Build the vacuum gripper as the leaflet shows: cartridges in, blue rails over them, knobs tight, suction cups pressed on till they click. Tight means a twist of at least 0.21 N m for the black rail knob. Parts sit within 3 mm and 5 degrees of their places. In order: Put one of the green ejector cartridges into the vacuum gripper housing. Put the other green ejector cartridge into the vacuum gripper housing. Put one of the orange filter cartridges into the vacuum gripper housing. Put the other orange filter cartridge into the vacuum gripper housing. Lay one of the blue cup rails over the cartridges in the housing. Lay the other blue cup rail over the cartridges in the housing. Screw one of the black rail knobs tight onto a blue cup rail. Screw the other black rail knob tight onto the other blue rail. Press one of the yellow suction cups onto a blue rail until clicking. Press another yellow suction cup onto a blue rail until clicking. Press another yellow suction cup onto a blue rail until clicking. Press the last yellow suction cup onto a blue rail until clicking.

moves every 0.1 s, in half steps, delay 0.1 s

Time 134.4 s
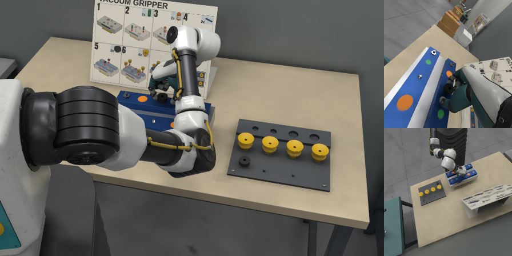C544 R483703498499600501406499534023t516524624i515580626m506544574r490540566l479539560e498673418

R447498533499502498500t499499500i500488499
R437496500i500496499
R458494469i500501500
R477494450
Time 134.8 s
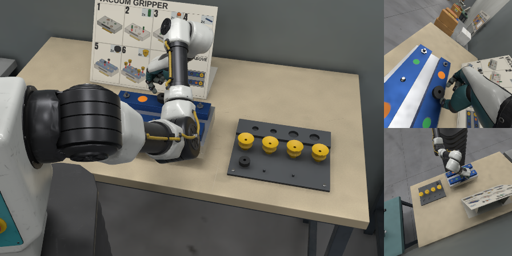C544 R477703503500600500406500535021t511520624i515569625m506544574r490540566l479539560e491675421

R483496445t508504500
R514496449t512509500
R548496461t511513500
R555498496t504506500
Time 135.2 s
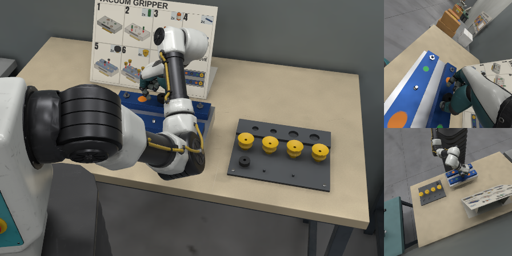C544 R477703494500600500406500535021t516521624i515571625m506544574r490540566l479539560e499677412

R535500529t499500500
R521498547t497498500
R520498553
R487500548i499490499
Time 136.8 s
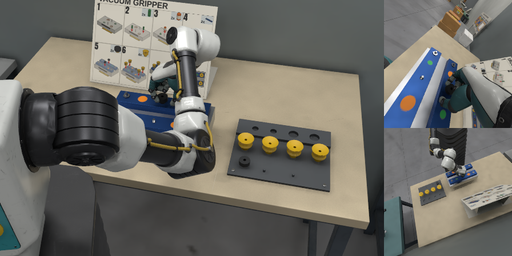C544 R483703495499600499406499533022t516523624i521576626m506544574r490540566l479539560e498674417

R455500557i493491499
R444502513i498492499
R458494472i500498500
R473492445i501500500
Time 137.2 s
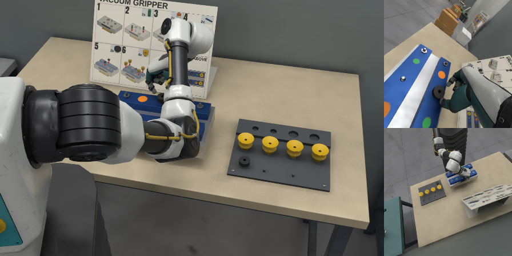C544 R477704504500600499406500535021t513521625i514570625m506544574r490540566l479539560e491675421

R479492440t506503500
R513496445t514505500i500501500
R547496456t519509501
R553496490t516510499
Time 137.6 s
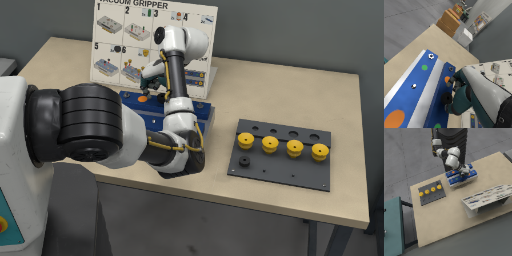C544 R477703494500600500406500535023t512519624i515571625m506544574r490540566l479539560e499677412

R534498524t503502500
R512500531t498499501
hold
Rt497499500i497497499
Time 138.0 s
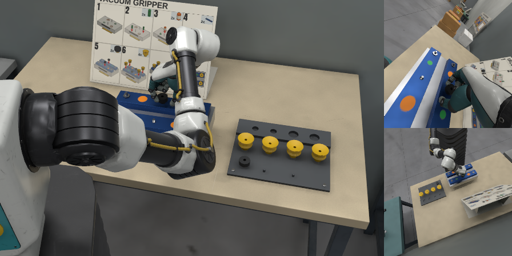C544 R482703495499600499406500534020t517523624i518574626m506544574r490540566l479539560e499675415

hold
Ri496496500
R499498518503506498500i496495499
R484498525505508496500i495493499
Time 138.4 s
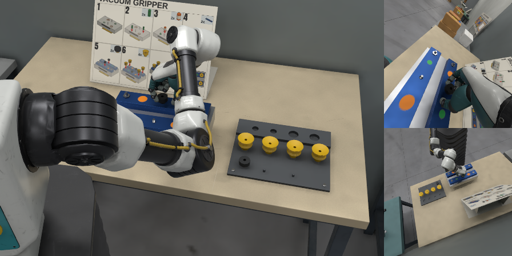C544 R482703495499600499406499533022t515523624i519575626m506544574r490540566l479539560e499675415

R478498527505508496500t500504500i496500499
R486498521i497502500
R492498506t500504500i500503500
Rt500504500
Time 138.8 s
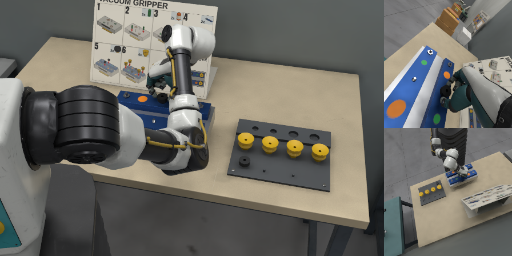C544 R480703499500600501407500537018t515526624i515574626m506544574r490540566l479539560e496676417

Rt500499500i500499500
Rt501507499i501491499m500500499l500500499
Rt502517495i502481496m500500497r500500497l500500497
Rt503528490i503473491
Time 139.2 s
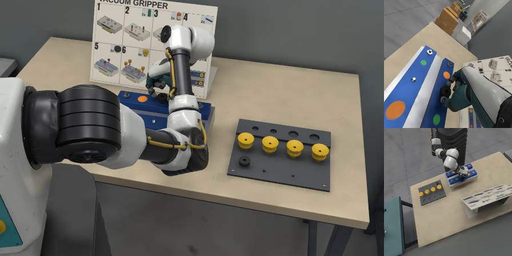C544 R480703499501600501407500537014t515527624i516570625m506544574r490540566l479539559e496676416

Rt503529489i503475491m500500497r500500497l501500497
Rt504530488i504474490m500500497r500500497l501501498
R496496498500508500500m500500497l501501498
R494496499500522500500m500500497r500500497l500500498
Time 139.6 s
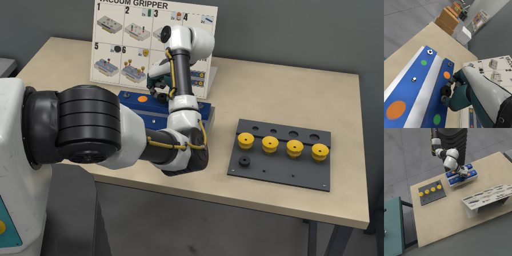C544 R480703499501600501407500537011t515529624i517567624m506544570r490540561l479540556e496676416

R494496499500532500500m500500497l500500498
R496496498501538502500m500500497r500501497l500500498
R496496498503538500500
R496496501503540500500t508530488m500500497r500501498l500501498
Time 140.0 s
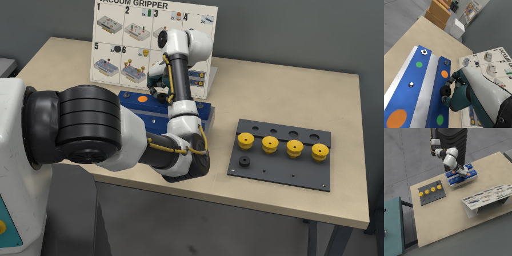C544 R480703498501600501417500556011t511529624i519567625m506544566r490540558l479540553e497679411

R496496501500530500500
R497496502500518500500
Rt514530488m500501499r500501499l500501499
hold
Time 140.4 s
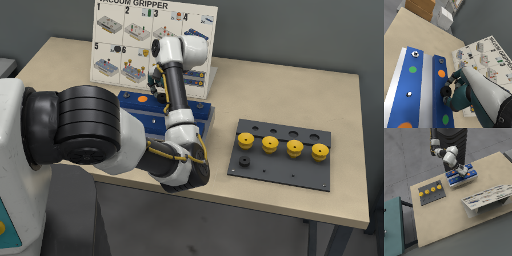C544 R480703498501600501427500569010t508529623i520566624m506544563r490541557l478541552e496681409

hold
R498494501500514500500t516530488r499502499
R498494501500528503500
R497494500501536502500t517531487
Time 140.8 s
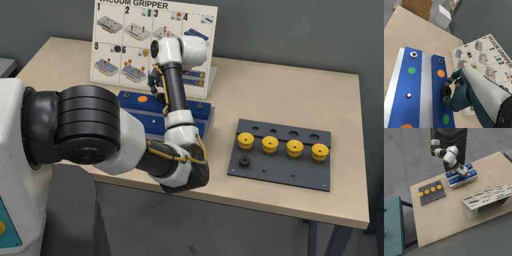C544 R480703498500600500433500574011t508529623i520566624m506545563r490543556l478542551e496682407

R497494500500536500500
R498494501500526500500t520531487i499475490
hold
R498494501502506499500t522531487
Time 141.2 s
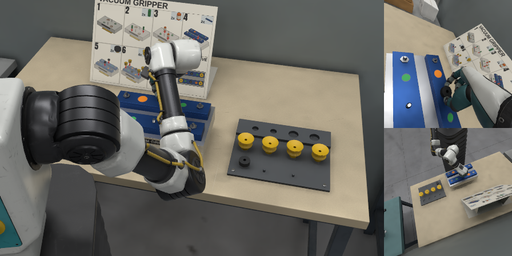C544 R479703498499600500445500584011t507529623i519566624m506545563r490543555l478542551e494684405

hold
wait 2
R500494500t513517496i499486496
R499496498t499500500i500499500
R500496500t500498500i500502500
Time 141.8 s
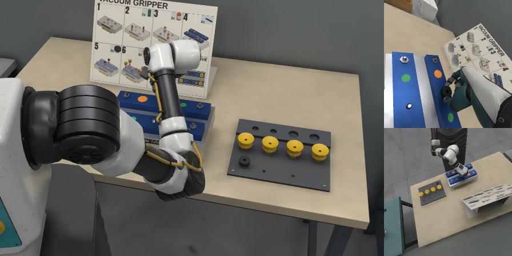C544 R479703498500600500445499584012t506529623i519567625m506545563r490543555l478542551e494684405

R501496502t501496500i500504500
R501496502499502498500t502496500i500504500
hold
Rt503494500i499501500m500499504r500499502l500499501
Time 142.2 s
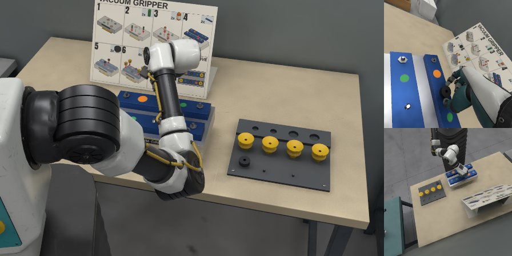C544 R480703499500600500446500584019t506524623i519571625m506545563r490543555l478542551e494684406

Rt506496501i498500501m500498507r500498506l501498505
Rt506497501i497500501m500498507r500499504l500499504
Rt505500500i498501500m500500506r500499507l501498504
Rt503501500i498501500m500501504r500499505l501498503
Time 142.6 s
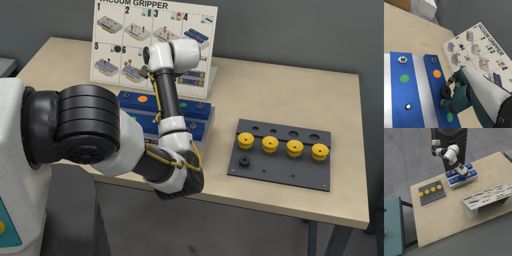C544 R480703499501600500446500584022t513520624i516572626m506543571r490541561l478540555e494684406

R497498500m500501503r500499504l501499503
Rr500500502
Rl500500501
Rm500500501r500500501l500500501
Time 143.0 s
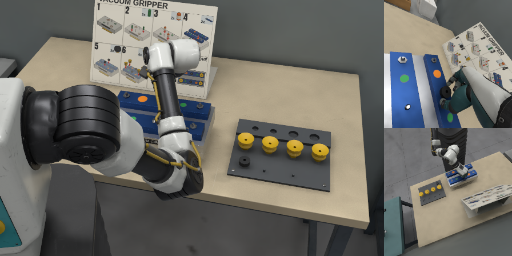C544 R480703499500600500446500584022t514521624i515573626m507543574r490540566l478539559e493684406

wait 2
R499478498
R500458497t501495500i500505500
R511434489500492500500
R527426479500484500500
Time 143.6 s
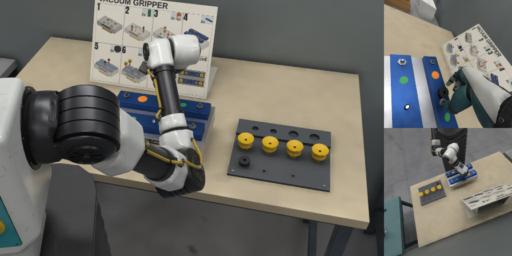C544 R480697498500600500445500584027t515518624i515577626m506544574r490540566l478539559e496682407

R546440467500472500500t500498500
R560464459500464500500
R566486452498460501500
R568498450498460501500
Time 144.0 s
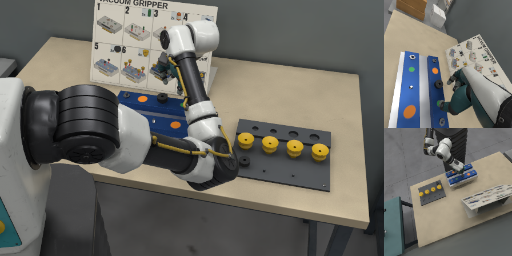C544 R491689491501600500429500570030t515516624i515578626m506544574r490540566l478539559e516670402

R568510450498460501500
R567516453500460500500
R566522454501460502500
R567526453501460502500
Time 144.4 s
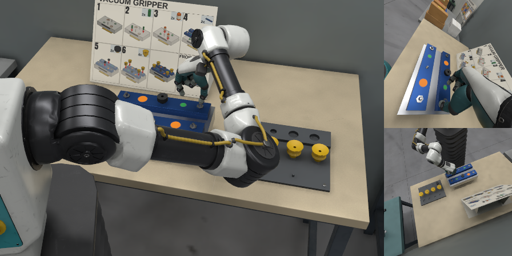C544 R504692482501600500412500548030t515516624i515578626m506544574r490540566l478539559e531655394

R567532453498460501500
R567534453498460501500
R566540454500460500500
R567544453500460500500
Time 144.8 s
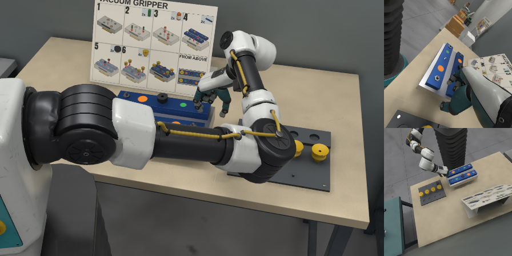C544 R518699473500600501403499523030t515516624i515578626m506544574r490540566l478539559e535649392

R566550452499460498500
R566556452499460498500
R566566454500460497500
R560576459499462498500
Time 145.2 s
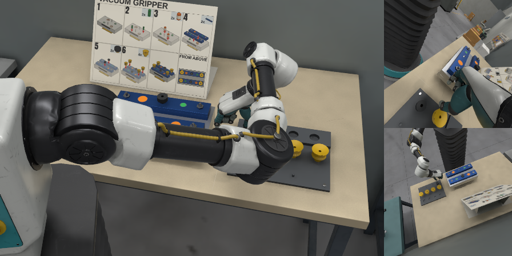C544 R533713463500600501400500494030t515516624i515578626m506544574r490540566l478539559e532653394

R541574468499472498500
R523562480499482498500
R508538491
R500518497
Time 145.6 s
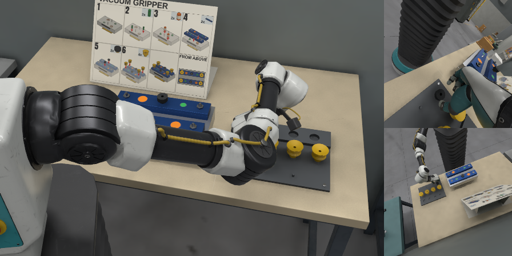C544 R538724460499600500402499483030t515516624i515578626m506544574r490540566l478539559e526660399

hold
R498498497
R498496497500500500500
hold
hold
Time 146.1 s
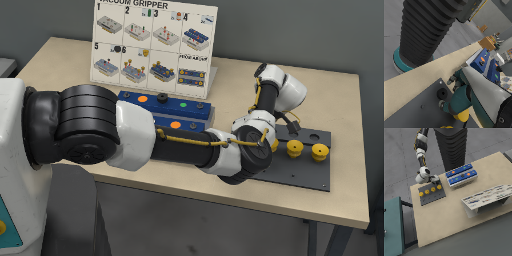C544 R538725460500600500402500483030t515516624i515578626m506544574r490540566l478539559e525661399

R497502500
R497510500t500505500i500494500
R497520500
R497524500t500505500i500494500
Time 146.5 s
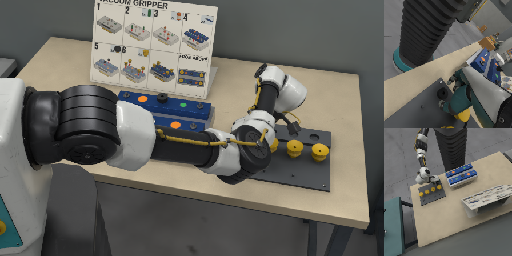C544 R538726460500600500402500483026t515518624i515575626m506544574r490540566l478539559e524662401

R497518500t500504500i500494500
R496508498t500504500i500494500
R498500497i500494499
Rt500504500i500494500
